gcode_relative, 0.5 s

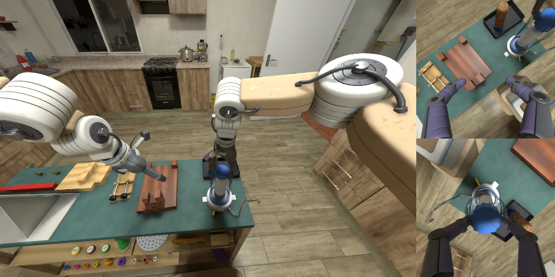R 432 -94 215, 0 0 -100, 83 56 0, 44, tips 0 -31 145, 0 30 146. L 400 148 275, 32 -22 -92, -57 -82 0, 74, tips 0 46 146, 0 -45 146. Base. Camera 106 -8 651, 77 -7 -64, -9 -100 0

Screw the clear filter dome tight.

T1 G91 G1 X-0.6 Y0.4 Z1.6 A0.2 B0.0 C-1.1 S51.2
T1 M100 (thumb) 0.0 -43.9 18.0
T1 M100 (index) 0.0 59.5 33.2
T2 G91 G1 X-0.4 Y-0.1 Z0.2 A0.0 B0.0 C0.0 S74.1
